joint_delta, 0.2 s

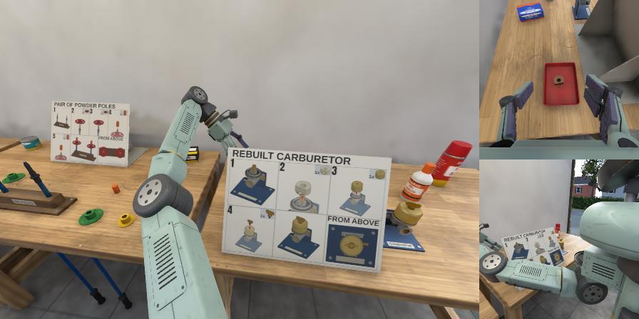R joints -37 93 60 44 64 109 77, 847 34 169, -9 -68 -73, -99 14 0, 90. Torso joints 612. Base. Head 4 32. Camera 245 6 513, 85 6 -53, 7 -100 0

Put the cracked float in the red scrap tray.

R508512500475501511510500 B500500500
